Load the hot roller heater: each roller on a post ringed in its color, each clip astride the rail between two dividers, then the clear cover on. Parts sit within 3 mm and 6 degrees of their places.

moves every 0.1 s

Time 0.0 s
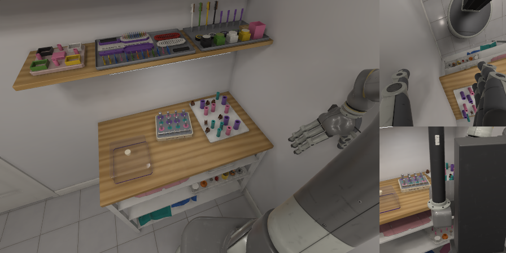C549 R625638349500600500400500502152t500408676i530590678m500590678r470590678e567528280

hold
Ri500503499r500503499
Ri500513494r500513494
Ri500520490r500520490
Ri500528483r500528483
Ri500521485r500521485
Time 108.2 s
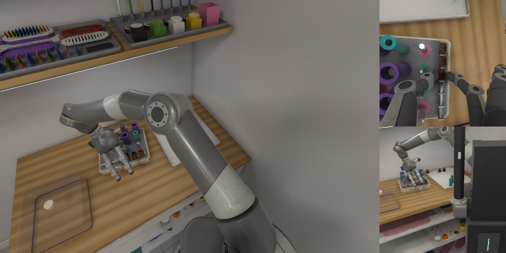C549 R422673359536593500530489405015t500479676i530619662m500517679r470619661e486576329

Rt500497500i500501499m500503500
Rt500496500i500501500m500503500
Rt500498500i500501499m500504500r500501499
Rt500500499i500502498m500502500r500503498
Rt500501500i500503497r500504497
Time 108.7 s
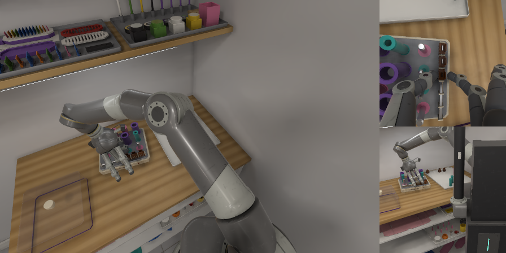C549 R422673359536593500530489405022t500476676i530618663m500521679r470620660e486576329

Rr500504497
hold
R501494501500502500500
R502484503500506500500r500501499
R504477508500515500500t500498500m500502500
R507477515500526499500
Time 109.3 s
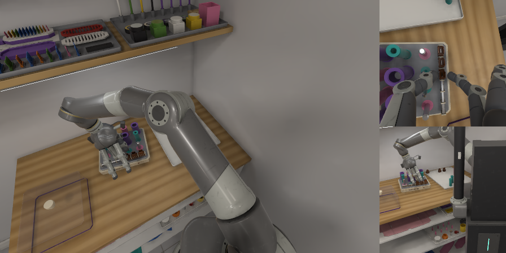C549 R423668359536593498523489403021t500476676i530619662m500521679r470624657e487574329

R509483520500533499500
R509488520501535499500i500505496
R510491520501536499500e507511513
R510493520500536499500i500505496e510512514
R511496520499535499500i500504496e511511513
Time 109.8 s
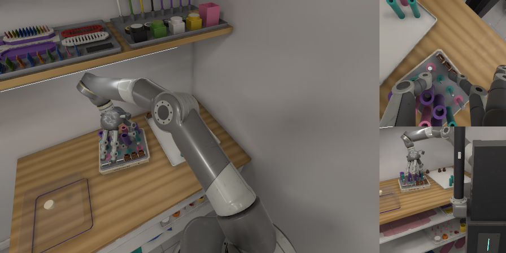C549 R428660371528593475454490412025t500475676i530622659m500523679r470624657e490579334

R511496520500535499500e514508513
R511497519500535499500
R512498519499535499500
R512499519499535499500
R511499519500535500500
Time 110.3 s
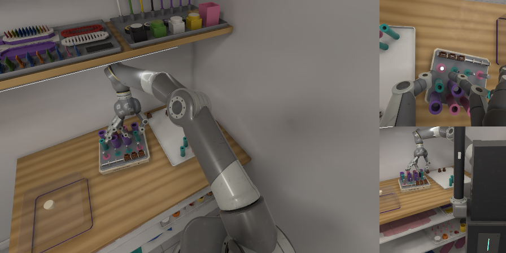C549 R433659381508592462408492461025t500474676i530625657m500523679r470624657e499582340

R511499518500535500500
R512499518499536500500
R512499518499536500500
R512500517499535500500e535487504
R511499516500535500500e535485502
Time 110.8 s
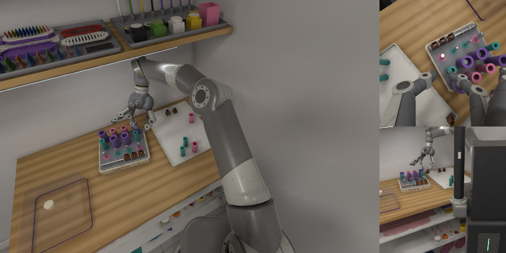C549 R439659391483592464404493529025t500474676i530625657m500523679r470624657e516576344

R511500516500536500500e532482498
R511499516500536501500e529479494
R511500516499535501500
R510500516499535501500
R510500516500536501500
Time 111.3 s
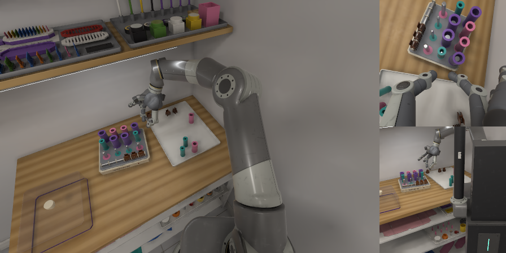C549 R444659401463591481445495583025t500474676i530625657m500523679r470624657e530566341

R510499515500536501500
R510499515500536501500
R509500515500535501500
R509500515500535501500
R508500514500536500500
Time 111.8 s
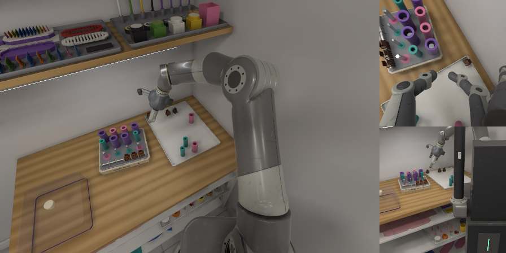C549 R449659409458591506504495600025t500474676i530625657m500523679r470624657e532554333

R508500514501536500500
R507500515501535500500
R507500515501535501500
R506500516501536500500
R506500515501536500500
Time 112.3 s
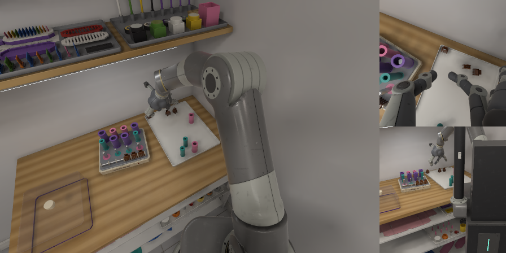C549 R454659419472590533572497569025t500474676i530625657m500523679r470624657e517548323

R505500516501535500500
R506501517501535500500
R506501518501536499500e456514490
R505502517501536499500e456521494
R505502518502536499500e458527497
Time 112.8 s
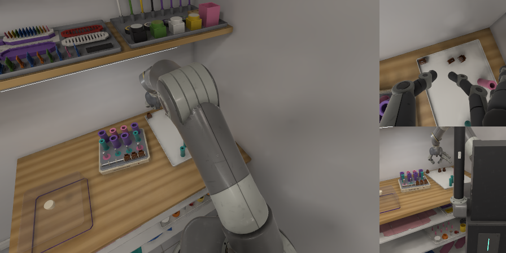C549 R458660429498590544600499508025t500474676i530625657m500523679r470624657e495553318

R505503518502536498500
R503503514501527498500
R500502506501512498500
R501500501501503499500
hold
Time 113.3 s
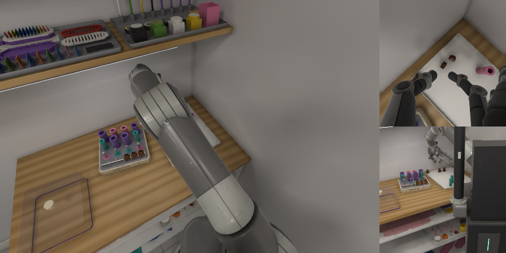C549 R460661435516589543595498469025t500474676i530625656m500523679r470624657e483565319

hold
R503503508500514500500
R505505515501528500500
R504510517501529499500
R504510515501526499500
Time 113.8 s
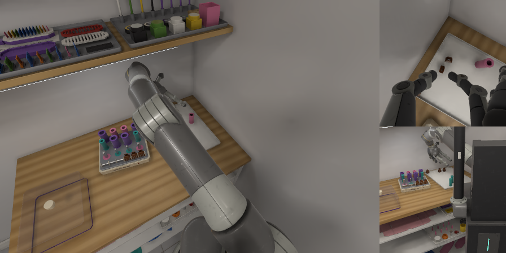C549 R462663439529589536581498441025t500474676i530625656m500523679r470624657e479579325

R504511511501520500500
R502514507500513500500
R502511504500507500500
hold
R500500500
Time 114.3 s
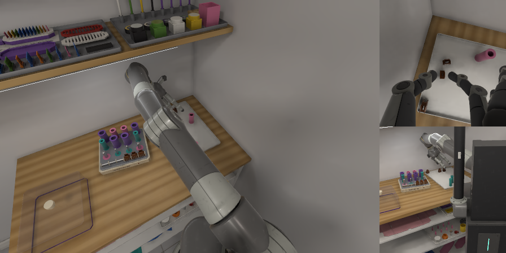C549 R463668443536588529565498424025t500474676i530625656m500523679r470624657e480596334

hold
hold
hold
hold
hold
R501510500
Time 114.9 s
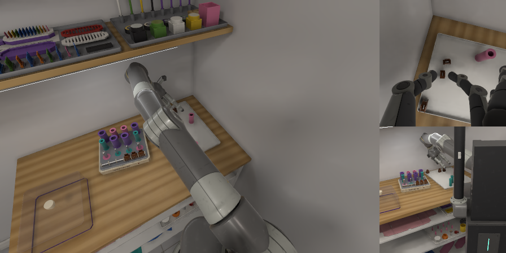C549 R463668443536588529565498424025t500474676i530625656m500523679r470624657e480596334

R502521499
R501527500
R500526500t500505500m500494500
R501519500t500506500
R500511500t500506500m500493500
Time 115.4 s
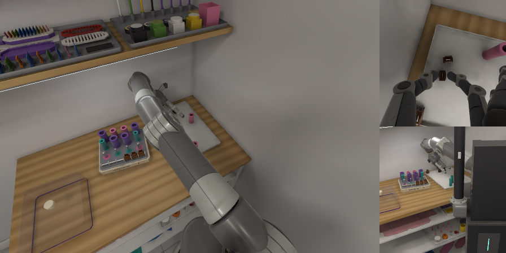C549 R464680443536588529565498424018t500478676i530625656m500519679r470624657e479600334

Rt500506499m500493499
R500502500t500501499m500498499
Rt500501499i500498502m500497498r500498502
R500499500i500496503r500497503
R500489500i500496504r500496503
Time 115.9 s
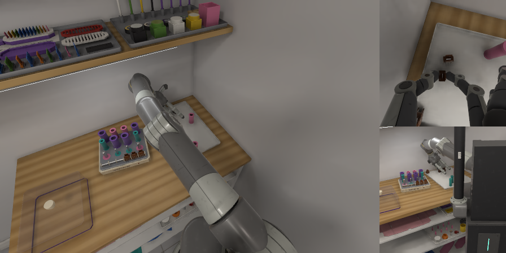C549 R463681443536588529565498424014t500480676i530623658m500517678r470623658e479601334

R500476500i500497503r500497503
R501461499
R501454499500498500500
R500465495500493499500i500500499r500500499
R500481491500487499500
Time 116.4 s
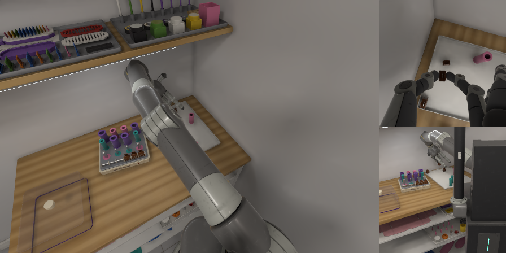C549 R463663442535588532569499428014t500479676i530620661m500517678r470620661e479589331

R499489489500483500500i500499500m500498500
R499490487500481500500
R499494484500477500500
R498498482500473500500
R498499479500469500500
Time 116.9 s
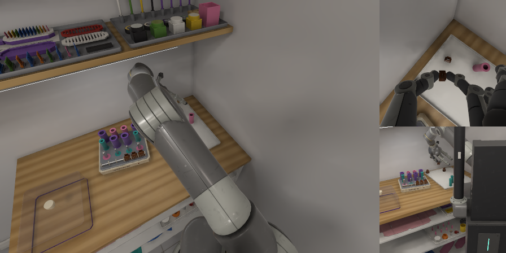C549 R463660436522588542590498457014t500479676i530619661m500517679r470616664e482565318

R498499478500466500500
R498500478499464501500e543462495
R498500478499464501500e551468503
R499499480499466501500e550477506
R498499482499468501500e547485509
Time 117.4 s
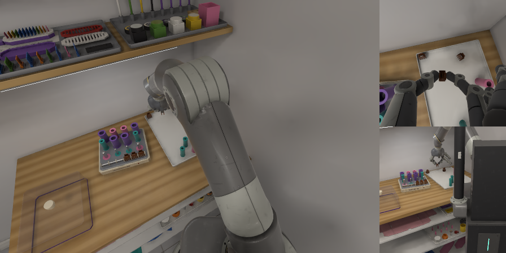C549 R460660422489588546596498528014t500479676i530619661m500517679r470616664e503546315

R498500485499470501500e547491513
R498500486499472501500e546496515
R498500486499472501500
R497499485499470501500
R497499485499468501500
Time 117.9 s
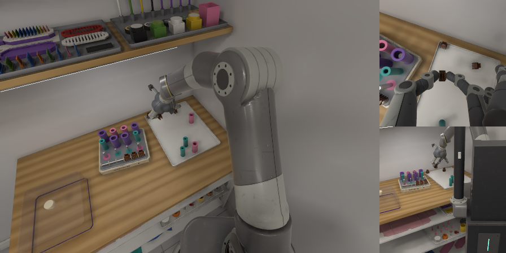C549 R458660414468588535570497572014t500479676i530619661m500517679r470616664e526544321

R497500485498467501500
R496500484498465501500
R495500483498464501500
R494500484498463501500
R493501484498463501500
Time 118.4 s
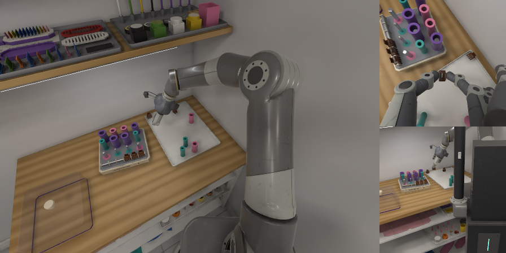C549 R454659403454589504503497600014t500479676i530619661m500517679r470616664e542553332

R492501484498464501500
R491500483499464500500
R491500483499463500500
R489501483498463500500
R489502483498464499500
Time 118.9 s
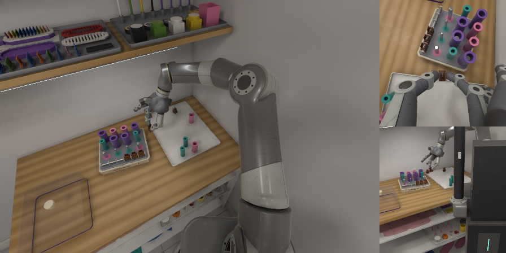C549 R449659392462588472437497577014t500479676i530619661m500517679r470616664e538567342

R487501482499464499500
R486500482499464499500
R486501482499464499500
R485501482499463499500
R485501482499463499500
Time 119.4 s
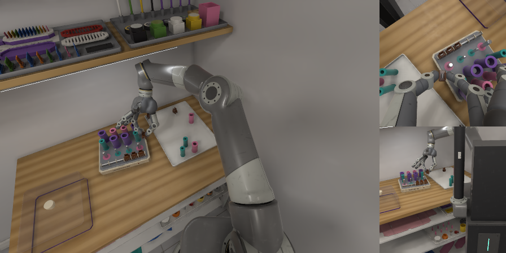C549 R442659382490588454402497517014t500479676i530619661m500517679r470616664e518577345

R483501482500464499500
R483501482500464499500
R482500482500464498500
R481501483500464498500
R480501483500463499500
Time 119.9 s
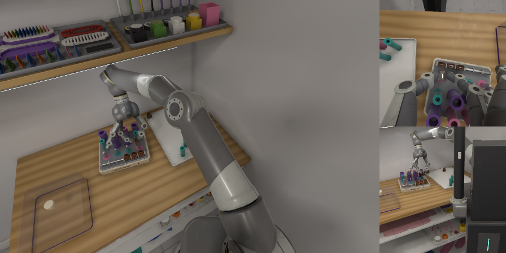C549 R434659373519589457410498456014t500479676i530619661m500517679r470616664e494584338

R480501483500463499500
R480500483501464499500e468504480
R480500483501464499500
R482500484501464499500
R482500483500464499500
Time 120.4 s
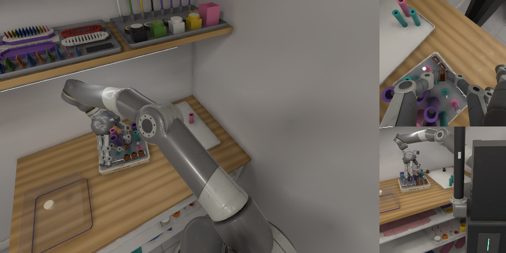C549 R423660364544588483468498405014t500479676i530619661m500517679r470616664e478584327

R482500483500464500500
R485501486501471500500
R492499493501485500500
hold
hold
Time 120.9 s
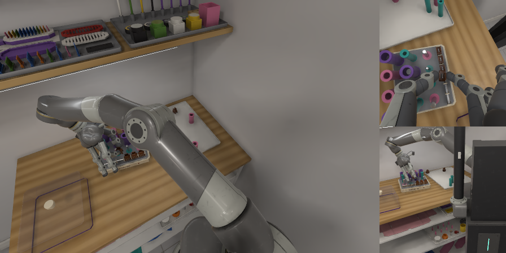C549 R417660359547588503509499400014t500479676i530619661m500517679r470616664e474579321

R501500500
R498502497500495500500
R493507492500483500500
R490511490500480500500e502497499
R493514493500487501500e501501502
